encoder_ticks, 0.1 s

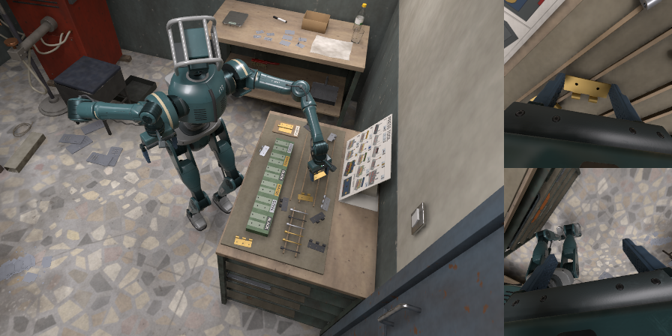R joints 19 118 16 126 -47 100 -141, 257 -328 350, 0 0 -100, 0 -100 0, 110. L joints 93 35 -117 64 -88 64 16, 604 319 33, 15 13 -98, -24 -96 -17, 74. Torso joints 418. Base. Camera 1074 -604 1317, -44 42 -79, 64 77 5
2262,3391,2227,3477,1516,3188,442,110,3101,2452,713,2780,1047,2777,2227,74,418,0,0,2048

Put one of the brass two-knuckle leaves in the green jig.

2260,3392,2228,3477,1516,3187,442,110,3099,2453,713,2778,1046,2775,2225,60,418,0,0,2048
